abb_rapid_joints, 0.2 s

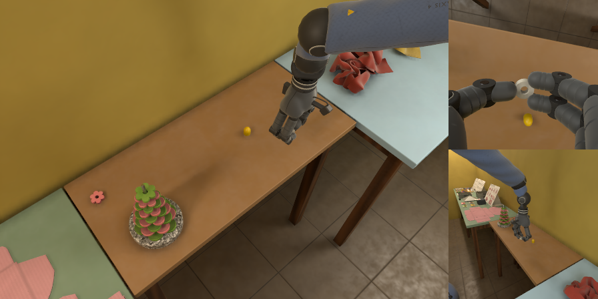R joints 33 130 -59 114 -58 24 36, 279 -833 101, 2 3 -100, 58 82 4, 12, tips 0 -19 158, 15 15 160, -15 16 161. Torso joints 546. Base. Camera 378 -192 893, 8 -57 -82, -99 -13 0
MoveAbsJ [32.6,130.0,-59.0,114.4,-57.9,23.6,36.4], vmax, fine, tool0;
g_MoveTo 12.0;
Set_thumb [0.0,-19.1,157.7];
Set_index [15.2,14.6,160.1];
Set_middle [-15.2,16.2,160.6];
Set_torso [545.6];
Set_base [0.0,0.0,0.0];

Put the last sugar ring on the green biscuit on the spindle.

MoveAbsJ [30.8,128.9,-52.3,116.1,-60.6,24.6,40.9], vmax, fine, tool0;
g_MoveTo 0.0;
Set_thumb [0.0,-14.2,155.2];
Set_index [15.2,10.5,157.3];
Set_middle [-15.2,10.3,157.7];
